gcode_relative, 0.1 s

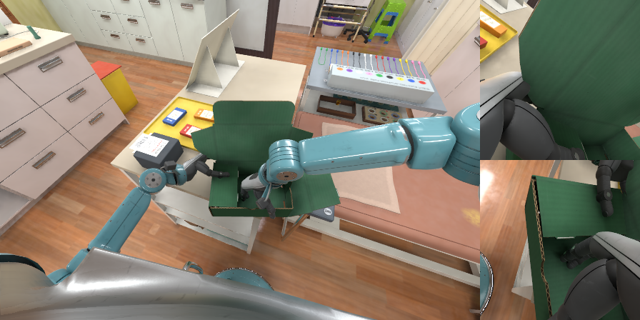R 354 4 41, -29 -27 -92, 49 78 -39, 96, tips 15 -8 123, 21 106 124, 4 106 125. L 452 124 73, 9 -97 -22, -97 -14 19, 51, tips 15 -14 124, 21 -80 126, 4 -80 125. Base. Head 12 54. Camera 147 15 553, 57 12 -81, 21 -98 0

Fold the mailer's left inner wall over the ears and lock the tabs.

T1 G91 G1 X-0.8 Y-0.8 Z-1.5 A-0.3 B0.2 C0.0 S96.0
T1 M100 (thumb) 1.2 0.3 -0.9
T2 G91 G1 X0.5 Y-0.3 Z-0.7 A0.2 B-0.1 C0.0 S49.5
